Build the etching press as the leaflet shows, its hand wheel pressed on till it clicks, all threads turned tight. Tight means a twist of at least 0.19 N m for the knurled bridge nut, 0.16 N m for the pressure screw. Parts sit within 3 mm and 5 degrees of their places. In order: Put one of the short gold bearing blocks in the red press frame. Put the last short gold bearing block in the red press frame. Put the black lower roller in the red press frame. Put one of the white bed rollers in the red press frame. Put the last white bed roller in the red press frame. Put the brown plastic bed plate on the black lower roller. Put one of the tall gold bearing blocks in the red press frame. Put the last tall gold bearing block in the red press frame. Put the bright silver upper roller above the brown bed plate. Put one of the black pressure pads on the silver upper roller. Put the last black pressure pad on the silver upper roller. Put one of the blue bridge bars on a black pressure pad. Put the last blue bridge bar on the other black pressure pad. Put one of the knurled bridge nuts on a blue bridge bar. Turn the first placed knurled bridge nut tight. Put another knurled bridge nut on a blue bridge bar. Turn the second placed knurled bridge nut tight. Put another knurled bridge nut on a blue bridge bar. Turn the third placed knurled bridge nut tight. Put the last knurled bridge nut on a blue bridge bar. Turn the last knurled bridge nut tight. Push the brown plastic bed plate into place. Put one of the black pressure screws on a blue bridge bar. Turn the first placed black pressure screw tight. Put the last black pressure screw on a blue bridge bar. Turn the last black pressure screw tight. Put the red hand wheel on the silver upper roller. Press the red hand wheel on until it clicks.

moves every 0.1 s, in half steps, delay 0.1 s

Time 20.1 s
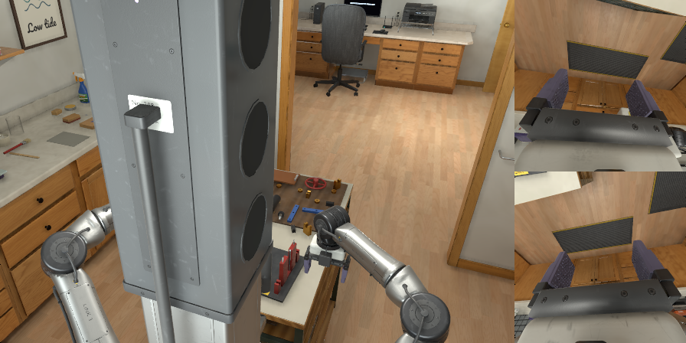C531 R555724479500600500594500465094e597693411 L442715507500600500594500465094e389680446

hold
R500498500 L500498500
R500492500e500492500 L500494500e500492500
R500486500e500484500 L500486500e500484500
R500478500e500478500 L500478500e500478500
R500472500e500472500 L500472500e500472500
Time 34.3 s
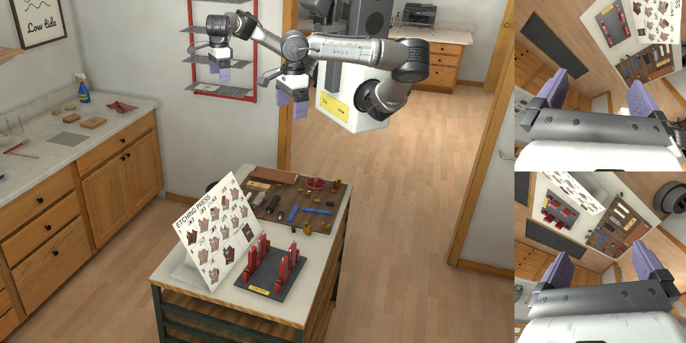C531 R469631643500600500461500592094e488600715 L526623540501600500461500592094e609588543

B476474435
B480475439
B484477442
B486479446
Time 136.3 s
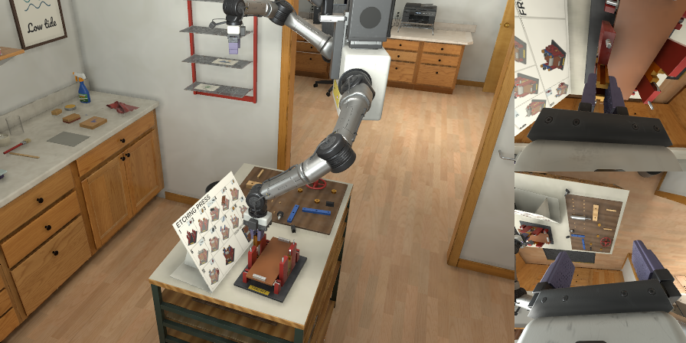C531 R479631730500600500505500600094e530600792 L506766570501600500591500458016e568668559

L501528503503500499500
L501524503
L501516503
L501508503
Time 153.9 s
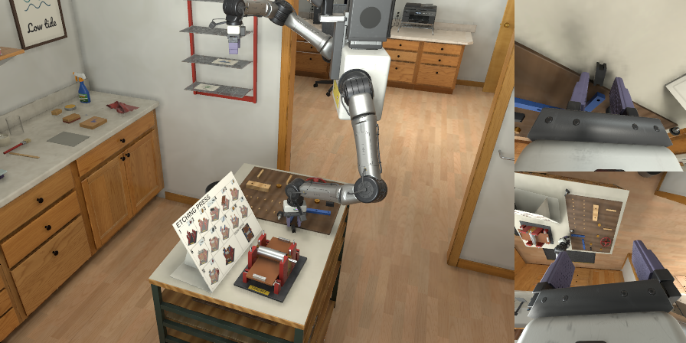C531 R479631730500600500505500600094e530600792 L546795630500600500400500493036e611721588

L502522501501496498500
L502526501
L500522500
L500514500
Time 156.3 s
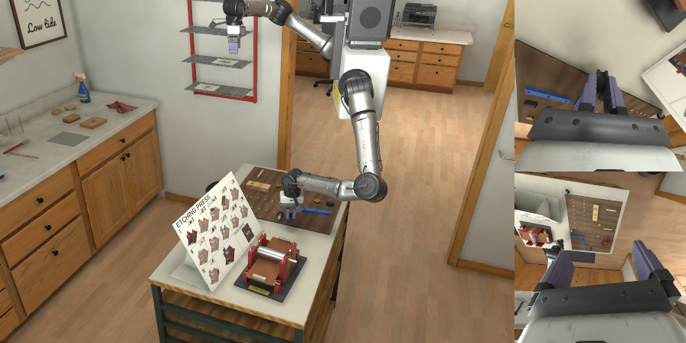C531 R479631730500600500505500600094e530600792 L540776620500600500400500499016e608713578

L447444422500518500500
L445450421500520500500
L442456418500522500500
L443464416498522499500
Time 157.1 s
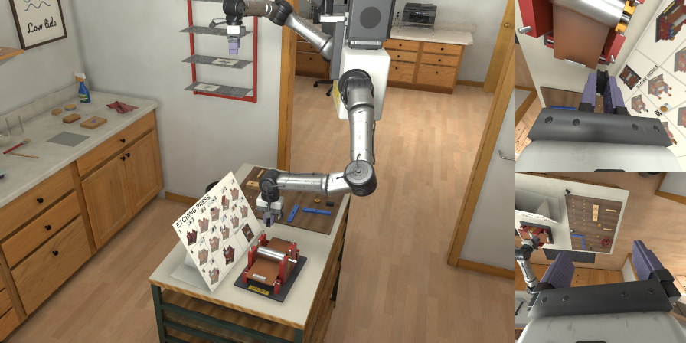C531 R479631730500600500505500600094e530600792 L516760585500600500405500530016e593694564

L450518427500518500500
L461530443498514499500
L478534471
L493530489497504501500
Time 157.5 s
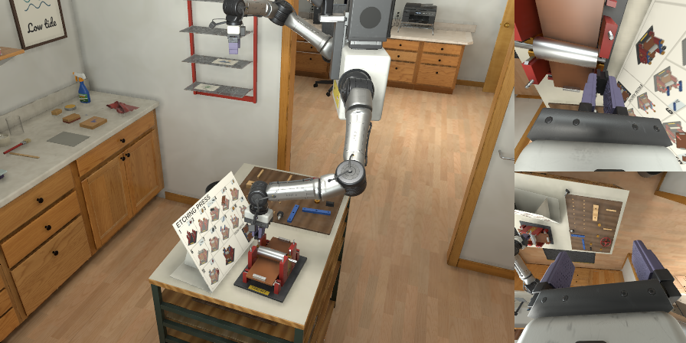C531 R478631730500600500505500600094e530600792 L506764571500600500409500541016e586695565

L502518501
hold
L500500500
hold
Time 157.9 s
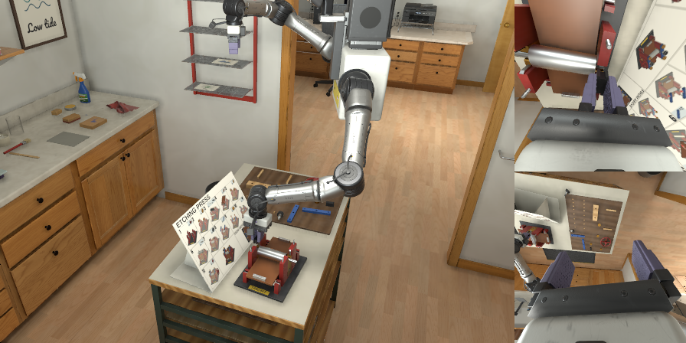C531 R479631730500600500505500600094e530600792 L506767570500600499409500542016e585697567

L500502500
L499504502503500499500
L499506502
L500508500503500499500
L502510501
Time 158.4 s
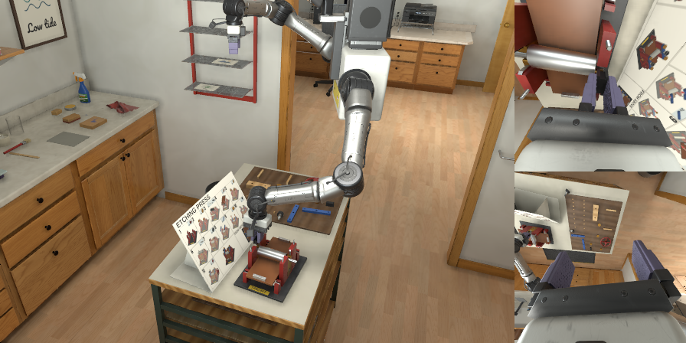C531 R478631730500600500505500600094e530600792 L506768570500600501409500542016e584698567

L500510500
L500510500
hold
hold
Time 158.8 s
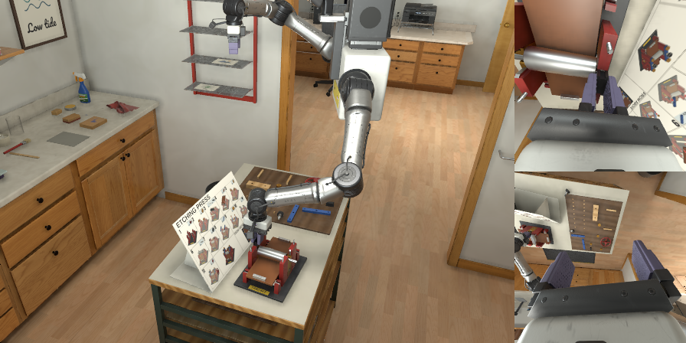C531 R479631730500600500505500600094e530600792 L506770570501600501409500542016e584699568

hold
L500506500
L498512499
L498514499
L498512499
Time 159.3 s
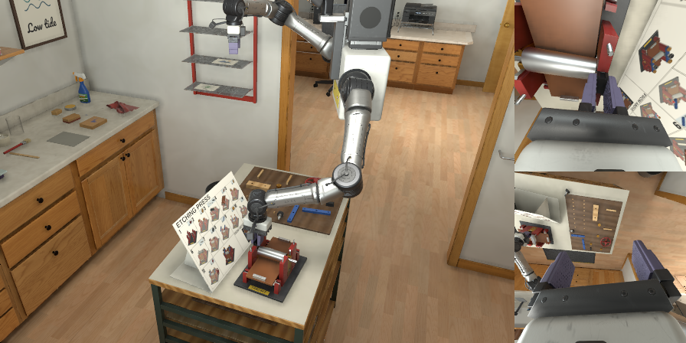C531 R479631730500600500505500600094e530600792 L506771570501600501409500542016e584700569

L500508500
hold
hold
L500506500
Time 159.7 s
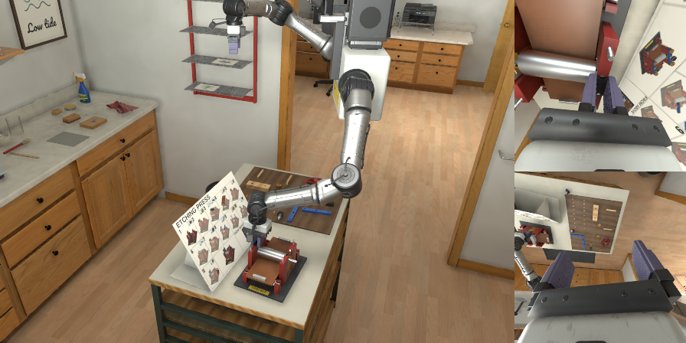C531 R479631730500600500505500600094e530600792 L506773570501600501409500542016e583701569

L501512503
L501510503
hold
hold
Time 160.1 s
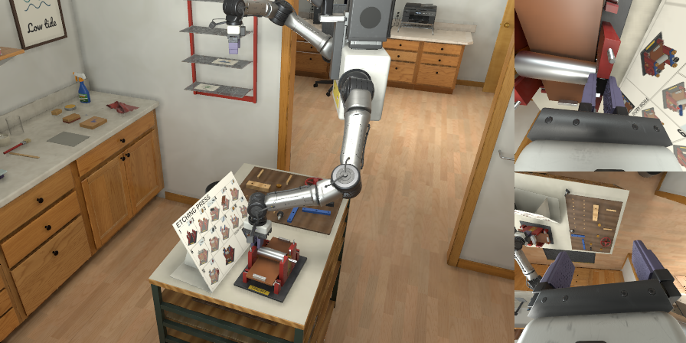C531 R478631730500600500505500600094e530600792 L506774570501600501409500542016e583701570

L502502501500500500511
hold
hold
hold
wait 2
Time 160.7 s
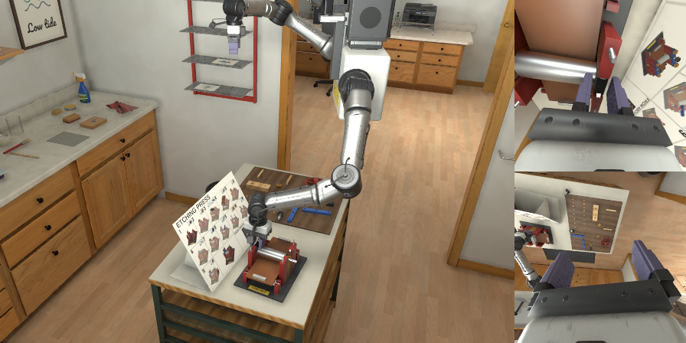C531 R479631730500600500505500600094e530600792 L507775571501600501409500542027e583702570

L500478500
L503456503500502500510
L518438521500508500500
L538438548500516500500
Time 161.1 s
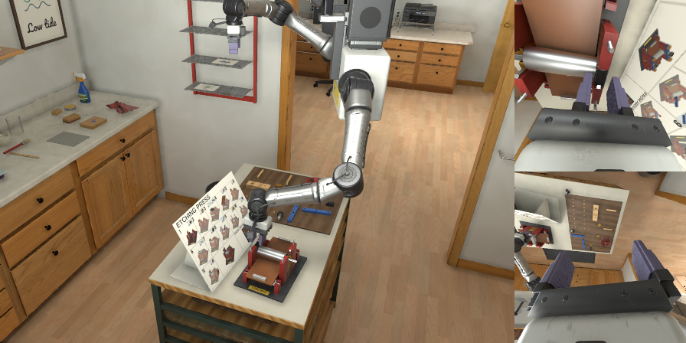C531 R478631730500600500505500600094e530600792 L507769571500600501410500543027e584699568

L556464569500524500500
L568494582500530500500
L574516590503532499500e534486489
L574522590502534501500
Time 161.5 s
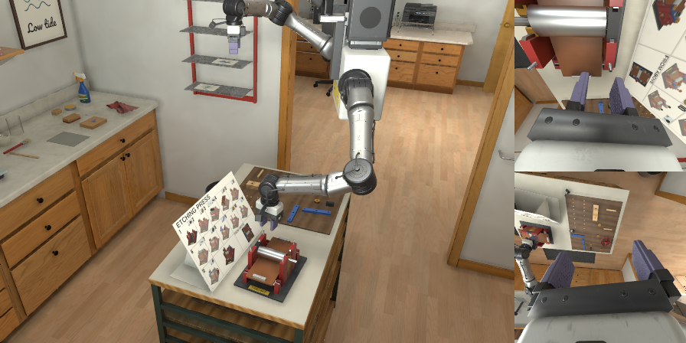C531 R479631731500600500505500600094e530600792 L519763586500600500419500559037e592692563

L572524589500532500500
L572524589500532500500
L572522589500532500500
L573522588501532498500
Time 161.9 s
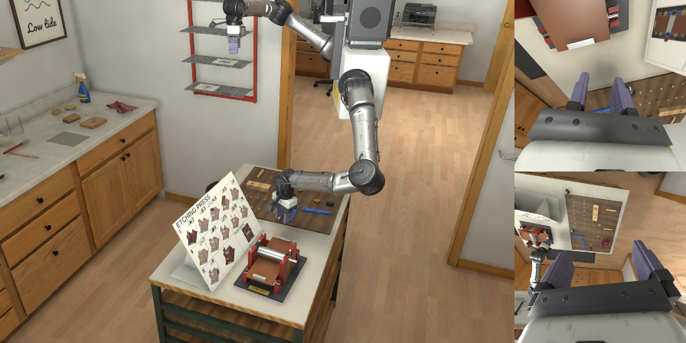C531 R478631730500600500505500600094e530600792 L534768605500600500436500577037e598693563

L571524587501532498500
L571524587500532500500
L573522588500532500500
L572522589502532501500
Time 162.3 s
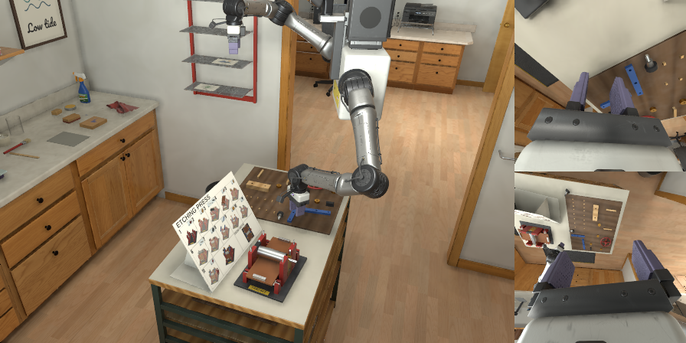C531 R479631730500600500505500600094e530600792 L550772624500600500456500590037e603700567

L571522587502532501500
L571524587500532500500
L571524587500532500500
L570522589500530500500
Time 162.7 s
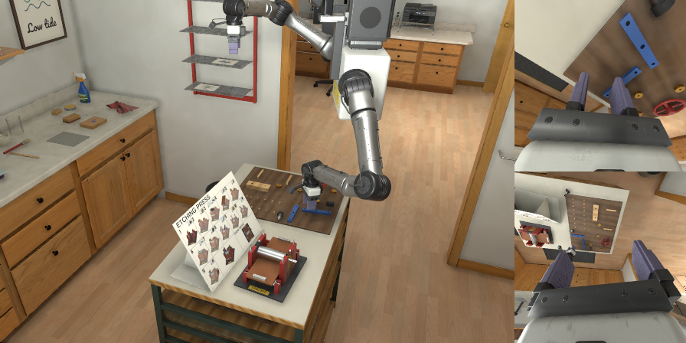C531 R479631730500600500505500600094e530600792 L565777642500600500478500598037e608709575

L573522588500532500500
L572522589500532500500
L571524587500532500500e517542559
L570526584500530500500e515538559
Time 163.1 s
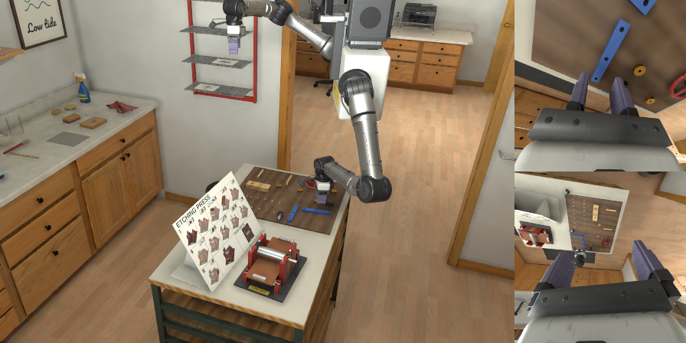C531 R479631730500600500505500600094e530600792 L580782661500600500501500600037e613720587

L560532575500528500500
L551536561500522500500
L528536535500512500500
L510530512
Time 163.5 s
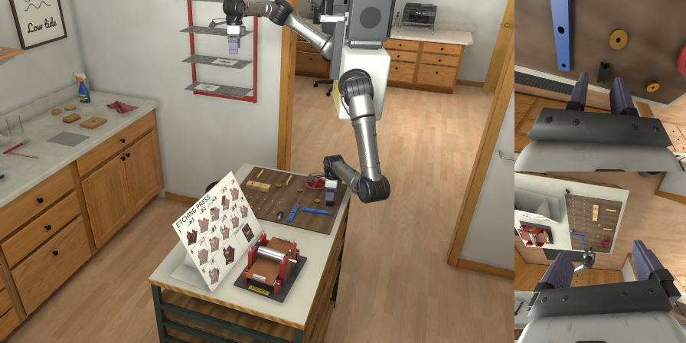C531 R479631731500600500505500600094e530600792 L592789676500600500520500598037e616727598

L500518500
hold
hold
hold
L503510499500502500500
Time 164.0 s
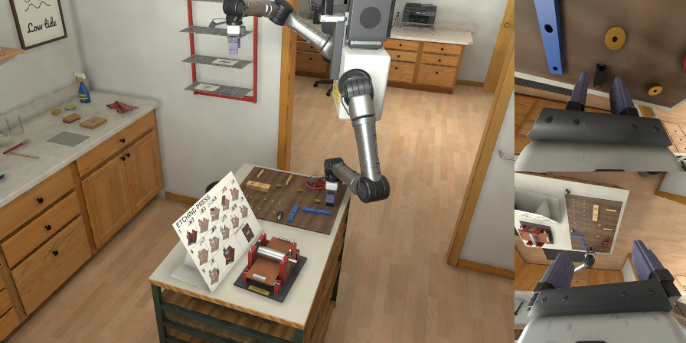C531 R479631730500600500505500600094e530600792 L593793676500600500520500598037e617728600

L505520498
L503526499
L500524500
L500514500
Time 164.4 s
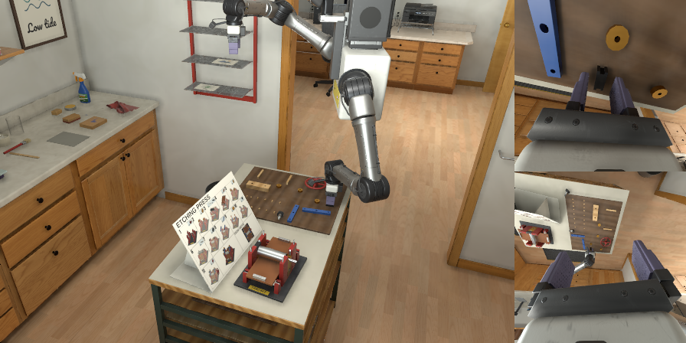C531 R479631730500600500505500600094e530600792 L593796676500600500521500598037e617728601

hold
hold
L500500500501500498464
hold
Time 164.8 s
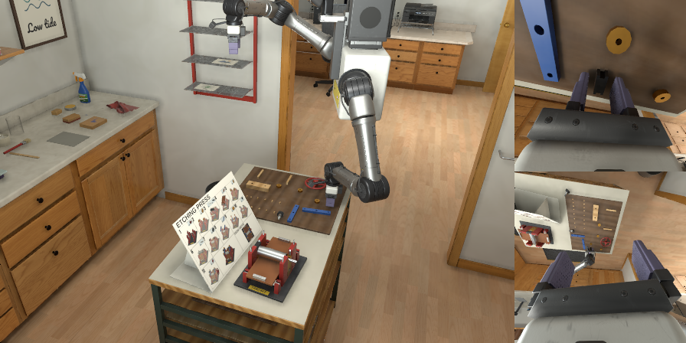C531 R478631730500600500505500600094e530600792 L593798676500600500521500598037e617728601

hold
hold
hold
hold
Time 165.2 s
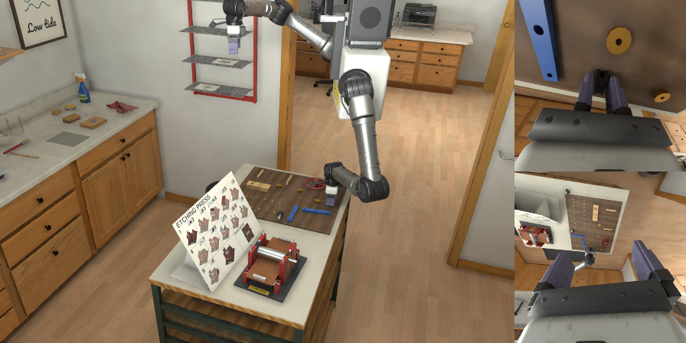C531 R479631730500600500505500600094e530600792 L593798676501600500521500598019e617728601

hold
hold
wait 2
L498478499
L498454495
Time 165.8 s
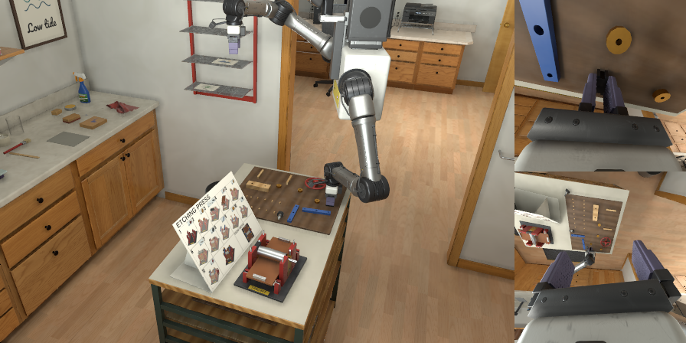C531 R479631730500600500505500600094e530600792 L593797676501600500521500598016e617728601

L490430480500494500500e496484469
L481418459500488500500e495474454
L468422435500480500500e494462440
L463436419498474499500e493452430
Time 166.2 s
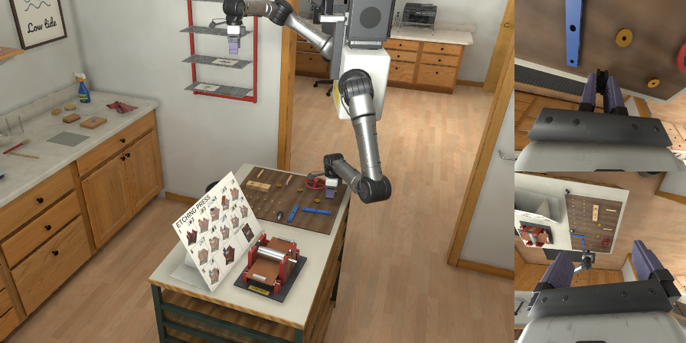C531 R478631730500600500505500600094e530600792 L590782670501600501515499599016e616725595

L456450408498470499500e489442424
L451458404500468500500e485434423
L450462402499468502500e481426421
L453464400499468502500
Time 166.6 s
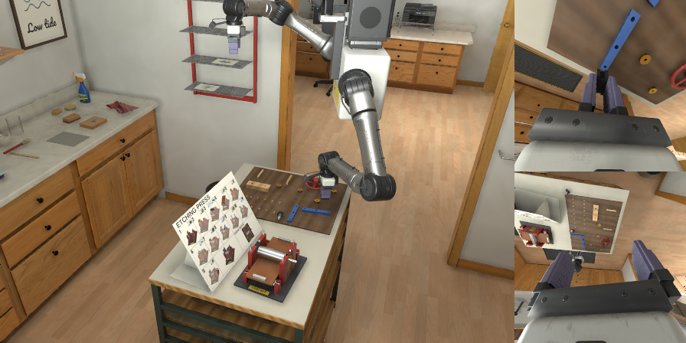C531 R478631730500600500505500600094e530600792 L581772651501600500493500600016e614713580

L453466400500468500500
L453470400500468500500
L451472400500466500500
L451476400500466500500
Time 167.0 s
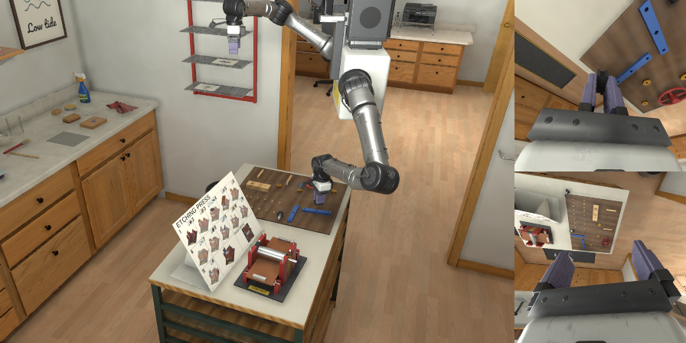C531 R478631730500600500505500600094e530600792 L571765630500600500470500595016e609694564

L449478399500468500500
L450482397500468500500
L450486397500466500500
L450490397500466500500
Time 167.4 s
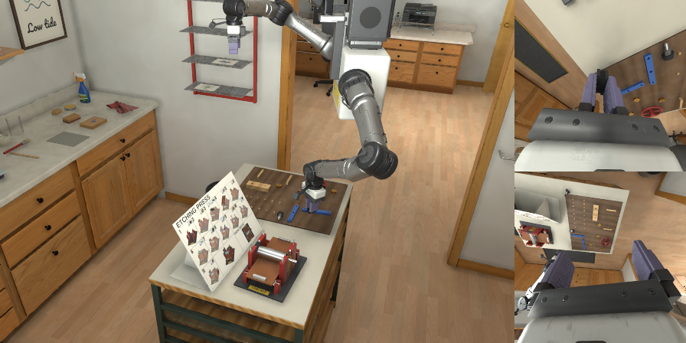C531 R479631730500600500505500600094e530600792 L560760608500600500447500585016e601672554

L450494397500468500500
L450496397500468500500
L450500397500466500500
L450502397498466499500
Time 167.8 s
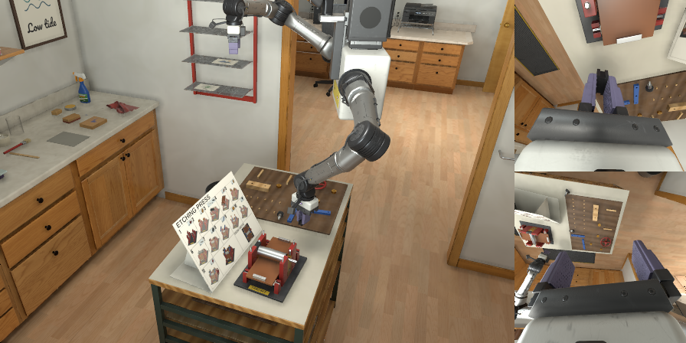C531 R478631730500600500505500600094e530600792 L549759586500600501428500569016e591653551

L450506397498466499500
L452510398499468502500
L458518411499472502500
L465526426498476499500
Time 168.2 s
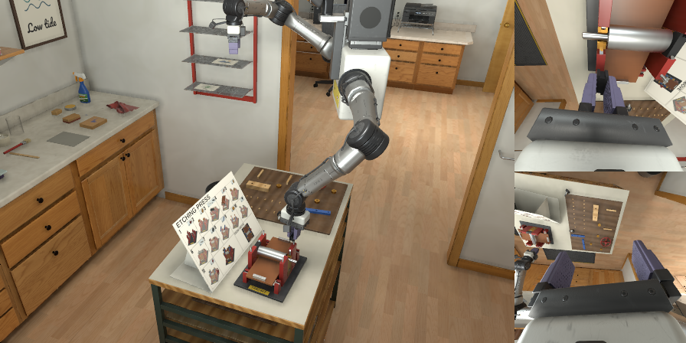C531 R479631730500600500505500600094e530600792 L539761564500600500413499550016e591652551

L481532459498486499500
L492532487
L498520499
L501508503500500500500
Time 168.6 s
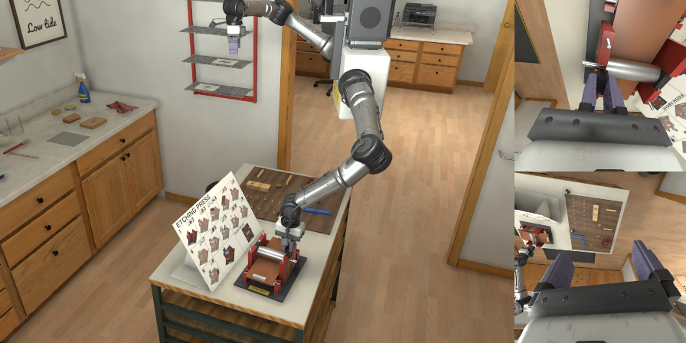C531 R479631730500600500505500600094e530600792 L535767557500600500409500542016e596665552

hold
hold
L500506500
L501510498501500498500
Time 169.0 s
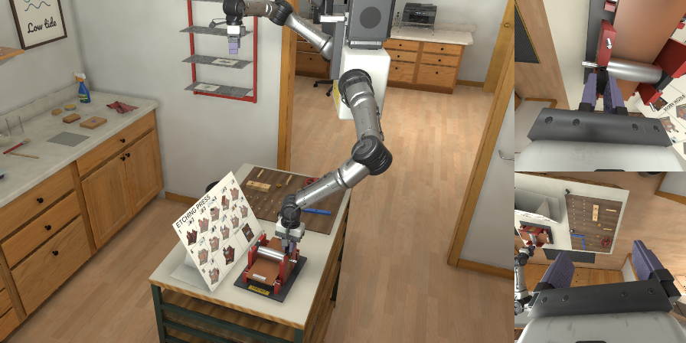C531 R479631730500600500505500600094e530600792 L535767557500600500409500542016e596666553

L501514498
L500512500
L499508502
hold
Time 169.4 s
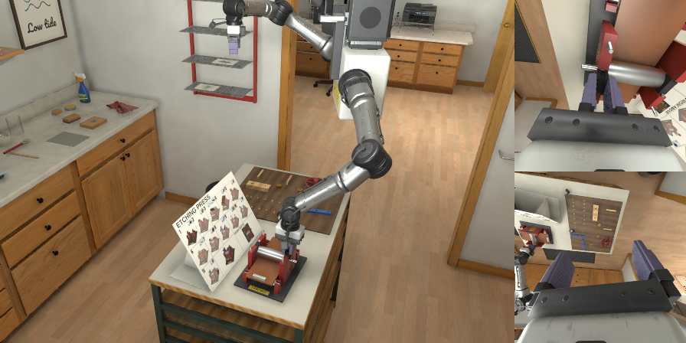C531 R479631731500600500505500600094e530600792 L535770557501600500409500542016e597670553

hold
L501506498
L501514496
L501516498
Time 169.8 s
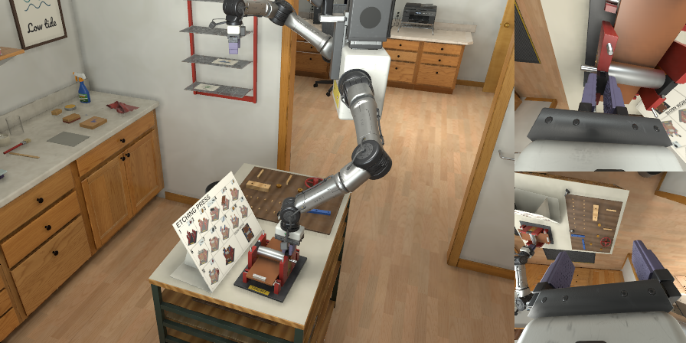C531 R478631730500600500505500600094e530600792 L535771557501600500409500542016e597671554

L501512498
hold
hold
hold
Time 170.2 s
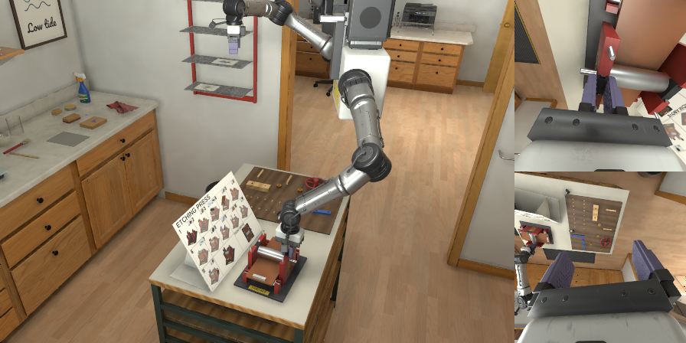C531 R478631731500600500505500600094e530600792 L535773556501600500409500542016e598674554

L500508500
L499512502
L499510502
hold
hold
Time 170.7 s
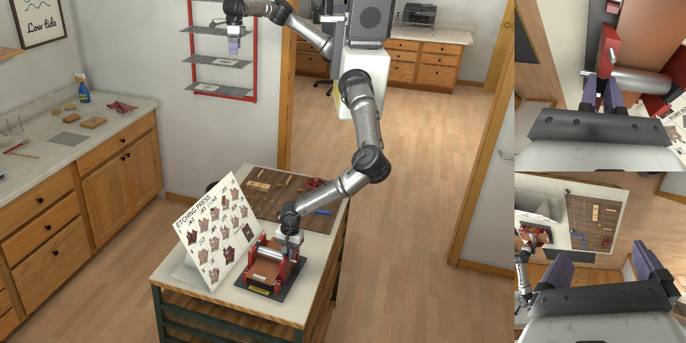C531 R479631730500600500505500600094e530600792 L535774557501600500409500542016e598676555

hold
hold
L500500500500500500511
hold
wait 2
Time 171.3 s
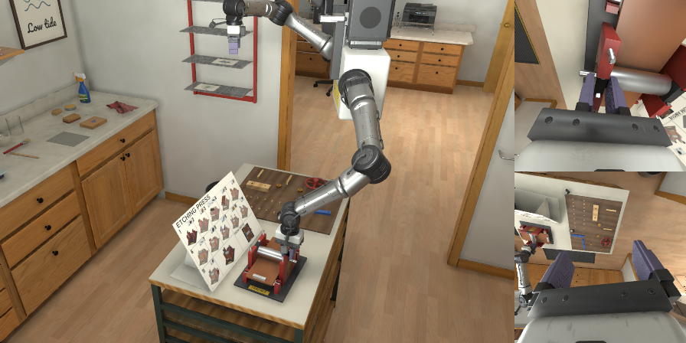C531 R479631730500600500505500600094e530600792 L535774557501600500409500542025e598676555

hold
hold
L501480503
L506460508500500500514
L519454536
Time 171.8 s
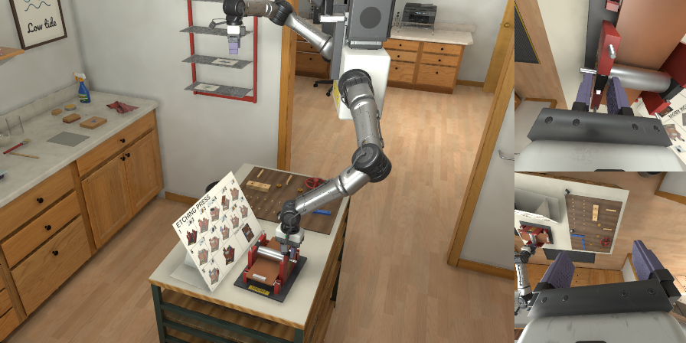C531 R479631731500600500505500600094e530600792 L536772557501600500409500542027e598674555

L536464570500498500500
L549478596
L551488601502498501500
L550498605502496501500
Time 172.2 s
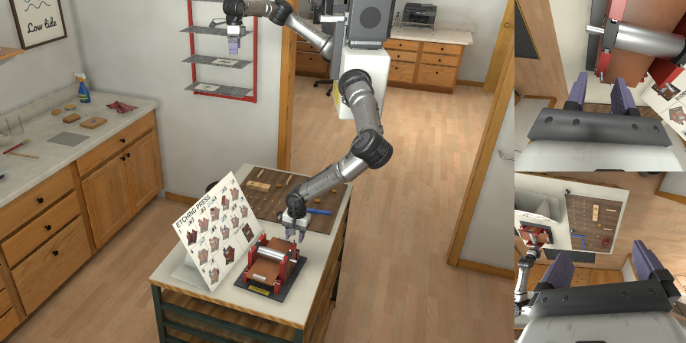C531 R478631730500600500505500600094e530600792 L543765572500600500409500541041e595660551

L543502607
L536508608
L529512608500498500500
L523518608500496500500
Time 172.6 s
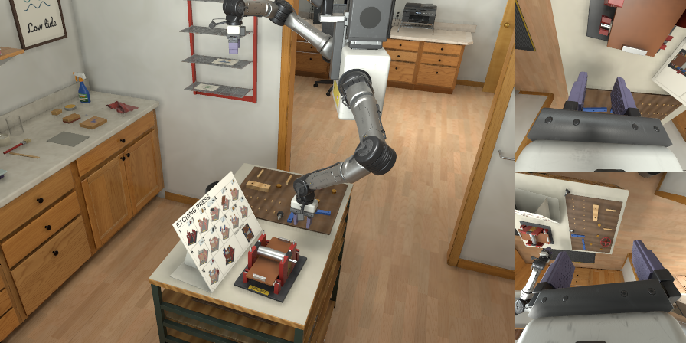C531 R478631730500600500505500600094e530600792 L552766595500600500408500539041e599666552

L514524609
L506530608502498501500
L500536608502496501500
L494540606
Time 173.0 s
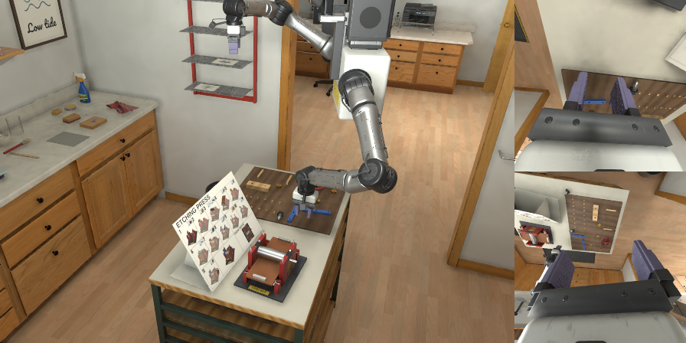C531 R479631730500600500505500600094e530600792 L554771618500600500407500537041e607691562

L488542606500498500500
L485544603500498500500e482594585
L481548600e478584586
L478552596500498500500e477574587
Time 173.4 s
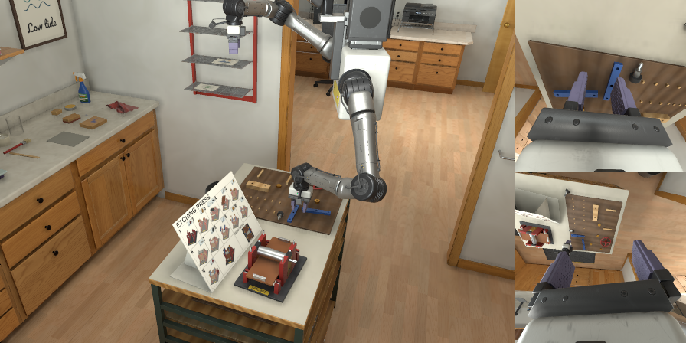C531 R479631731500600500505500600094e530600792 L552781640500600500407500536041e606714579

L481554589e478562586
L487550561500498500500
L493542531
L498524512
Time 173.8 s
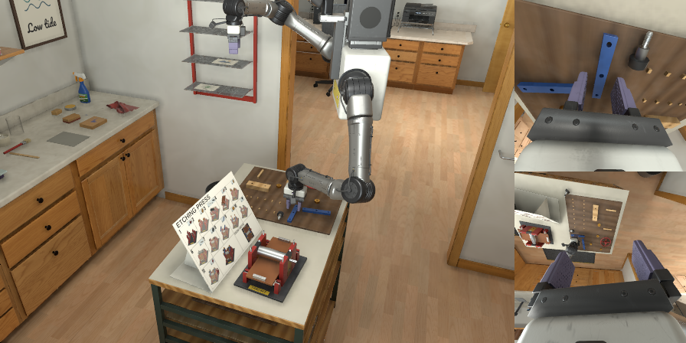C531 R478631731500600500505500600094e530600792 L548792656500600500406500534041e602727596

L499508504
hold
hold
L500514500
L500526500
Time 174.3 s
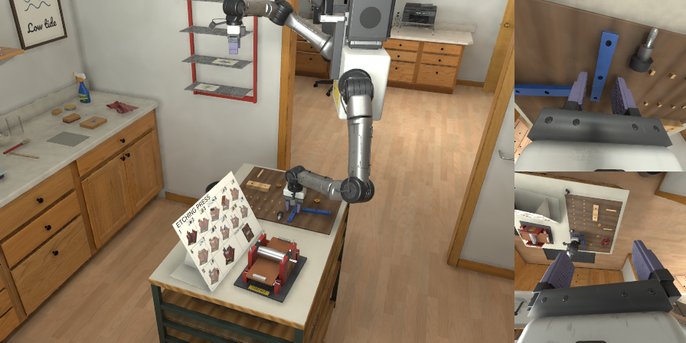C531 R479631730500600500505500600094e530600792 L548794657500600500406500534041e601728598

L500532500
L500528500500498500500
L500518500
hold
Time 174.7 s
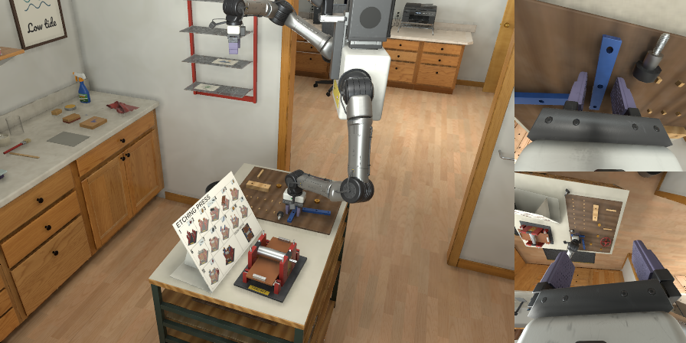C531 R478631730500600500505500600094e530600792 L548800657500600500406500534041e602729600

hold
L500500500500500500460
hold
hold
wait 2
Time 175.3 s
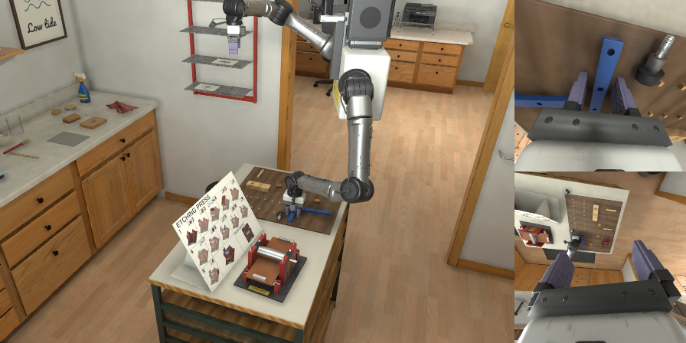C531 R479631730500600500505500600094e530600792 L548801657500600500406500533041e602730601

hold
hold
hold
hold
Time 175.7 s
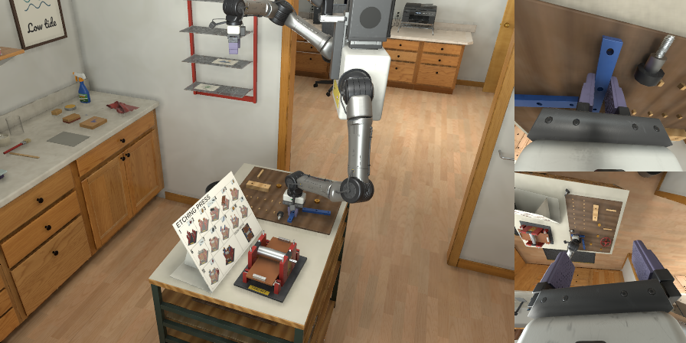C531 R478631730500600500505500600094e530600792 L548801657500600500406500533019e602730601

hold
L499478497
L496456492
L484438467500502500500e490476458
L472428441e481464440
